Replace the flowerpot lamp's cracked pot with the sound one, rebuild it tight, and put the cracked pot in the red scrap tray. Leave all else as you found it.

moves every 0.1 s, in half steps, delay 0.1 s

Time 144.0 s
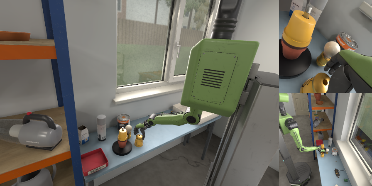C521 R512680478500600500427500568066t515506624i521587626m504587626r487587622e586596428

Rt500501500i500499500
Rt500506500i500497500m500498500
Rt500501500i500499500r500495500
Rt500502500i500497500m500497500r500497500
Rt500504500i500495500m500495500r500495500
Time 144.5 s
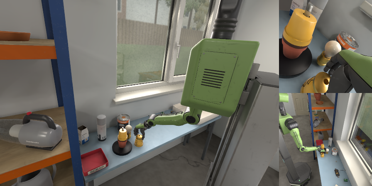C521 R512680478500600500427500568059t515511624i521585626m504585626r487585622e585596428

Rm500495500r500495500
Rt500504500i500495500m500495500r500495500
Rt500504500i500495500m500494500r500495500
Rt500499500i500499500m500499500r500495500
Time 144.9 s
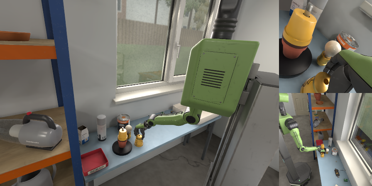C521 R512680478500600500427500568052t515513625i521581626m504580626r487579622e585596428

Rt500504500i500499500r500497500
Rt501509499i500497499m500499499
Rt501513498i500495499m500497499
R500498500
